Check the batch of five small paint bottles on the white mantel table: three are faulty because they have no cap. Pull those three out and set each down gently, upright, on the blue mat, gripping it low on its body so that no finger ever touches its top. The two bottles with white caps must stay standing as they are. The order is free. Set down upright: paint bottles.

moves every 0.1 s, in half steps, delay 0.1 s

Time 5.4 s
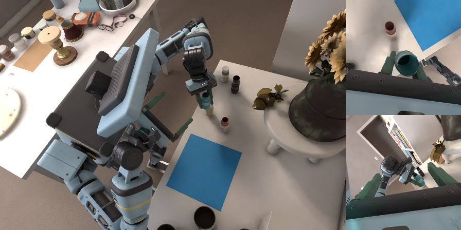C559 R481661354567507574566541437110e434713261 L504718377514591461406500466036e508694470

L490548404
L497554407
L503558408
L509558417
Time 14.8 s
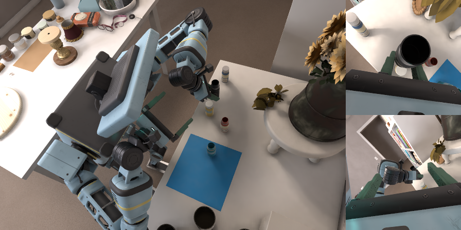C559 R481660354567507574566541437110e435713261 L514715392562578507510500401036e506673461

L448522405500524502500e523480405
L449530403498520502500e519488393
L451536403498514500500e512488387
L452540405498508500500e496476381
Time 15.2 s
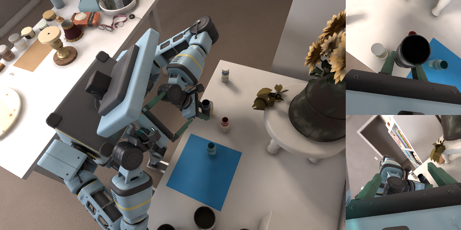C559 R481660354567507574566541437110e434713261 L504721372561579498496500400036e510669439

L451544411500504500500e488480380
L454544418e487500387
L461546438e491516408
L473544462
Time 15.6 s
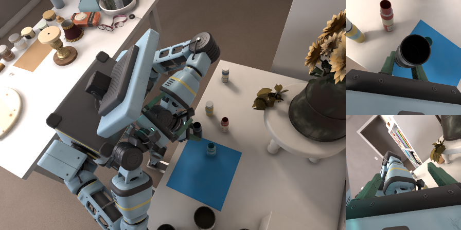C559 R481660353567507574566541437110e434713261 L493732354562579497494501400036e507668414

L483542483
L487538494
L492528499
hold
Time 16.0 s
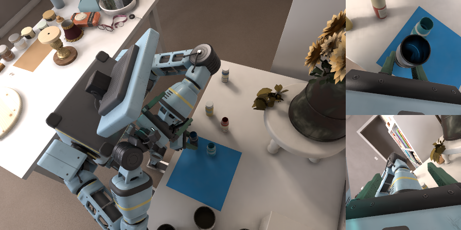C559 R481660353567507574566541437110e434713261 L491739353562579497494500400036e507673408

hold
hold
hold
L502508500
L502518500
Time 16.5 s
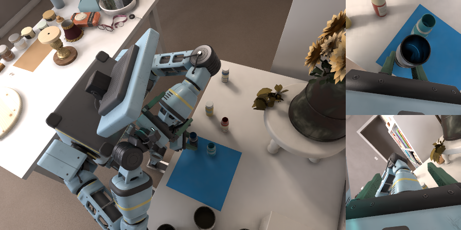C559 R481660354567507574566541437110e434713261 L491740353561579497494500400036e508673408

L502522500
L500520500
L500514500
L500510500
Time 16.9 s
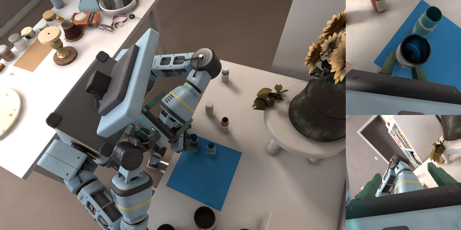C559 R481660354567507574566541437110e434713261 L492744352562579497494500400036e508676407

L500508500
L500506500
hold
hold
L500500500500500500500
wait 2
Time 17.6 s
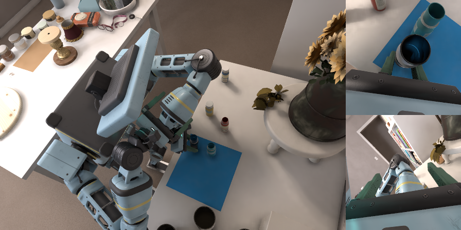C559 R481660354567507574566541437110e434713261 L491745352562579497494500400036e508676406

hold
L500500500500500500529
hold
hold
hold
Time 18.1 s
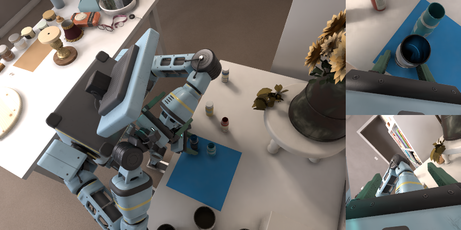C559 R481660354567507574566541437110e434713261 L491745352562579497494500400065e508676406

hold
hold
L490494500500500502500
L478486502
L464472502500506502500e487470492
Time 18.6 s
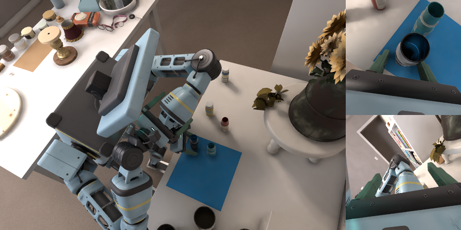C559 R481660354567507574566541437110e434713261 L489743353561579497494500400065e508676406

L454460504503512504500e475444494
L458454515503518508500e481444517
L468450526506522509500
L486444541506528511500
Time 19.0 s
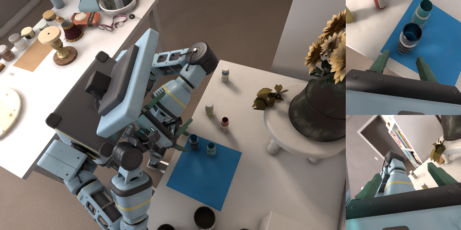C559 R481660353567507574566541437110e434713261 L481734356557582491482502402065e504665409

L502444550506532511500
L517450552504532510500
L528458548504530510497e520522618
L542464548506532509497e517538627
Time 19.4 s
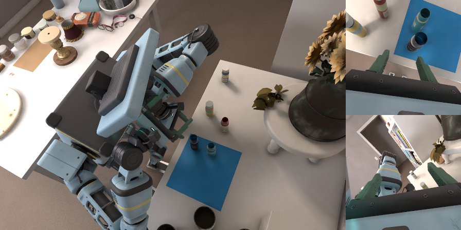C559 R481660354567507574566541437110e434713261 L484722367546587481456503410062e508665433

L559470547505534507500e506544635
L572476545503538508500
L583482545501540508500
L588486542499540506500
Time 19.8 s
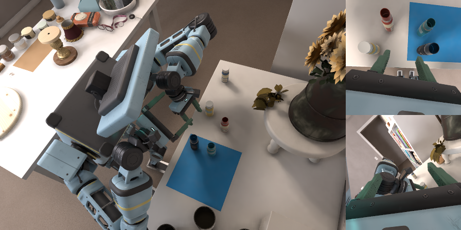C559 R481660354567507574566541437110e434713261 L498717376535590472435501424062e508677462

L587494536501536504500
L577504526500526502500
L563512514500514500500
L543524501
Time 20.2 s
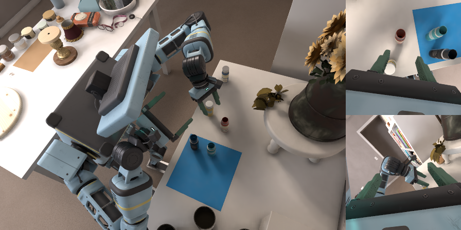C559 R481660354567507574566541437110e434713261 L515718382526590466422499438062e504686475

L527534489
L516534485e506504489
L510528486
L505516493
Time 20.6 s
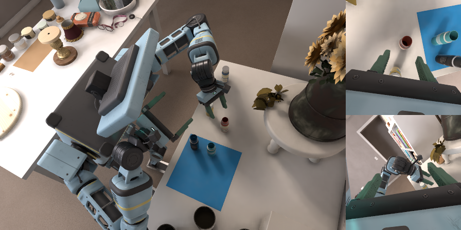C559 R481660354567507574566541437110e434713261 L519725379526590466422500438062e505688474

hold
L500500500
hold
L500500498
L503512493
L508526488
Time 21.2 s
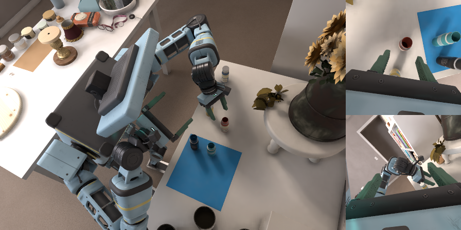C559 R481660354567507574566541437110e434713261 L519725379527590466422500438062e505689473

L513546480
L518560475
L516560475
L515550479500502498500
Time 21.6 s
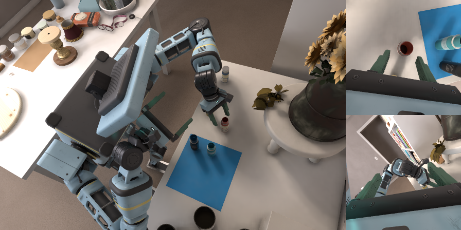C559 R481660354567507574566541437110e434713261 L522736374526590466422499438062e508694469

L510536486
L507524493
L505516495
L503510495
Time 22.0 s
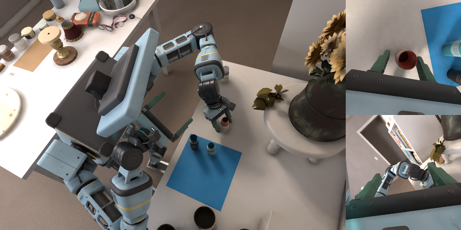C559 R481660354567507574566541437110e434713261 L524743371527590466421500439062e509696467

hold
L500502498
hold
L500500500
L500500500500500500467
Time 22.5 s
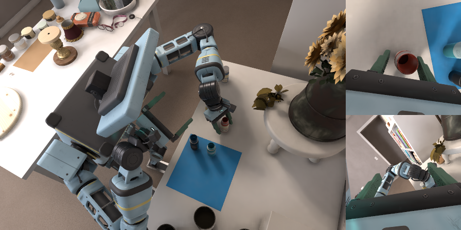C559 R481660354567507574566541437110e434713261 L524744371527590466421500439062e510697467

hold
hold
hold
hold
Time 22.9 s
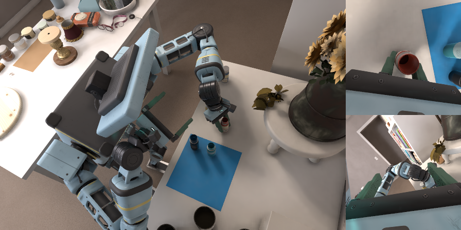C559 R481660354567507574566541437110e434713261 L524744371527590466421500439034e510697467

hold
L502498500500500500494
L505488495e501488496
L510476486
L516466473500504500500
L518460463500508500500
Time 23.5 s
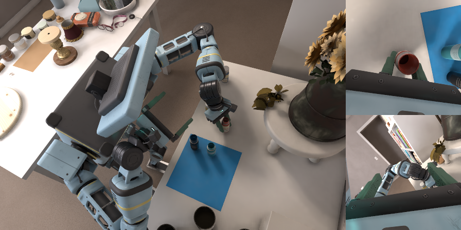C559 R481660354567507574566541437110e434713261 L526741369527590466421500439034e511694464

L514462441500512500500
L507466422500518500500
L503474406500524500500
L502478402498526500500e515484416
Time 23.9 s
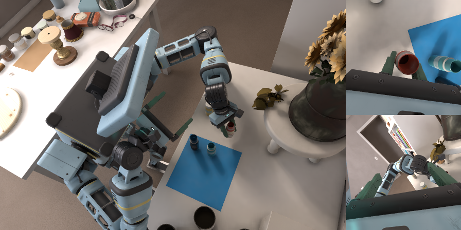C559 R481660354567507574566541437110e434713261 L528733355522590463414500448034e515691449

L498484401498526500500
L494484402498526498500
L488486401500526498500
L482488404500526500500
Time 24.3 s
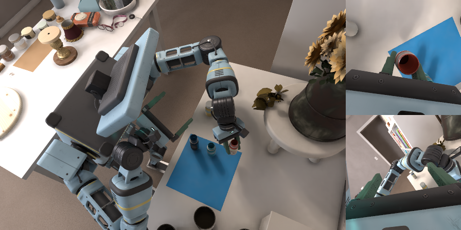C559 R481660354567507574566541437110e434713261 L528729334515590459406500466034e516689430

L472490407498526500500
L462492415498526500500
L447494424498522498500
L436498432500518498500
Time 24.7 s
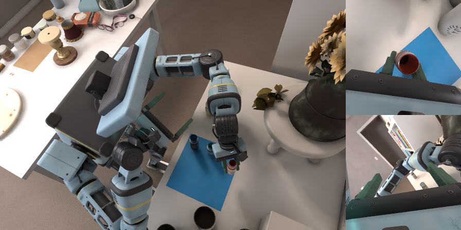C559 R481660354567507574566541437110e434713261 L519727312506590457401500487034e513690412

L433508440500512500500
L441518451500506500500
L463530470
L481536485498502500500e498514486
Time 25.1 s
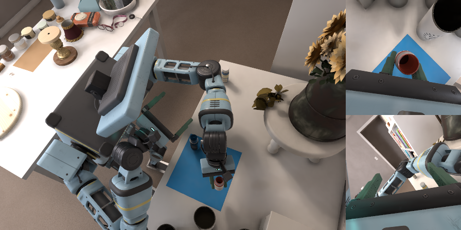C559 R481660354567507574566541437110e434713261 L508730302503590457400500492034e510691402

L493538495e502514498
L498532500
L500518500
hold
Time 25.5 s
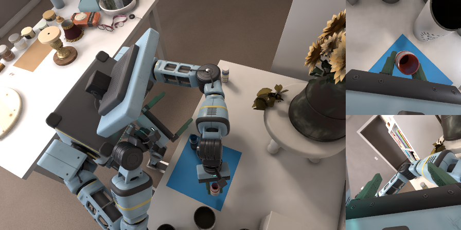C559 R481660354567507574566541437110e434713261 L506737301503590456400500493034e510694402

hold
hold
L500508500
L500516500
L500522500502500500500
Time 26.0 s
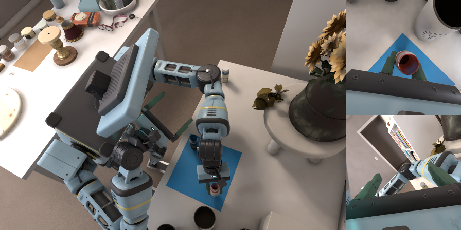C559 R481660354567507574566541437110e434713261 L506739301503590456400500493034e511695402

L500518500
L500516500
L500512500
L500508500
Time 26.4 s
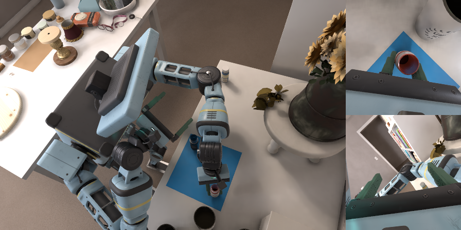C559 R481660354567507574566541437110e434713261 L506743301503590457400500493034e511696401

L500504500
L500504500
hold
hold
L500500500
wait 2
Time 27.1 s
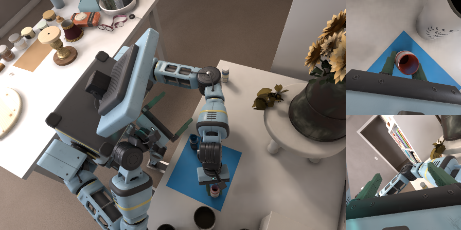C559 R481660354567507574566541437110e434713261 L506744301503590457400500493034e511696401

hold
L500500500500500500529
hold
hold
hold
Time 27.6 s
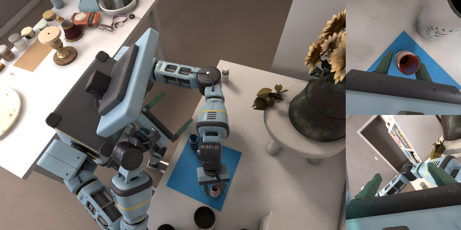C559 R481660354567507574566541437110e434713261 L506744301503590457400500493063e511696401

hold
hold
L500490502
L499478506
L498458511
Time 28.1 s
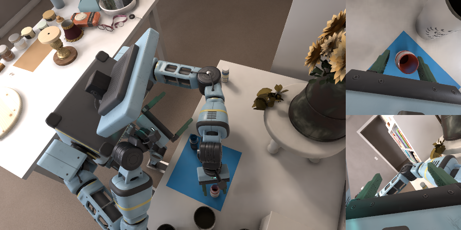C559 R481660354567507574566541437110e434713261 L506740302503590457400500493063e511695402

L498444514
L505442519
L514448526
L531448539
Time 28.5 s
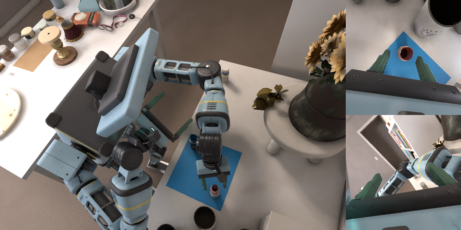C559 R481660354567507574566541437110e434713261 L507730306503590457400500493063e511690406

L543448552500500500540
L548446557500500500540
L548446559500500500540
L545448553500500500533
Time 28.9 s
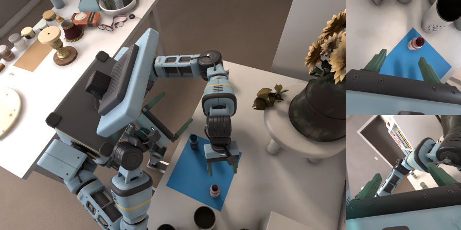C559 R481660354567507574566541437110e434713261 L518717319503590456400500493099e514686417

L540456546
L530468534
L520480523
L508490511
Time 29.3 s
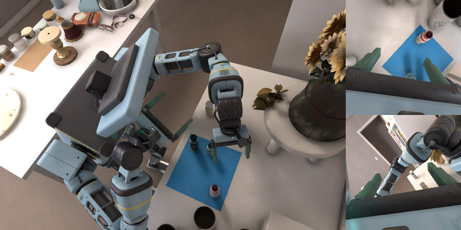C559 R481660354567507574566541437110e434713261 L524711325503590456400500493103e514683423

hold
hold
hold
hold
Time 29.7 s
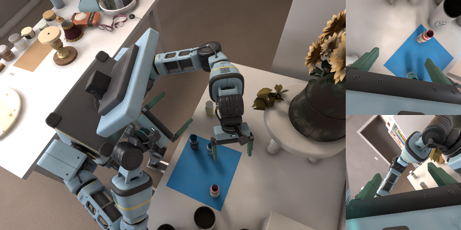C559 R481660354567507574566541437110e434713261 L524710326503590457400500493110e514683423

hold
hold
hold
hold
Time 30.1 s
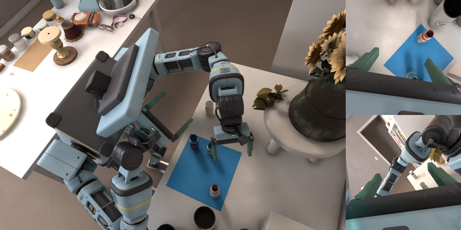C559 R481660354567507574566541437110e434713261 L524710325503590457400500493110e514683423

hold
hold
hold
hold
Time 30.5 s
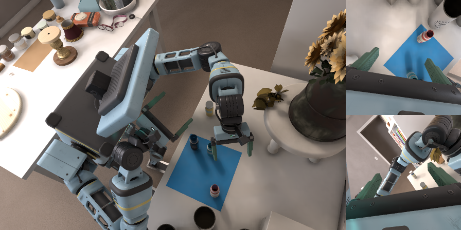C559 R481660354567507574566541437110e434713261 L524710325503590457400500493110e514683423

done
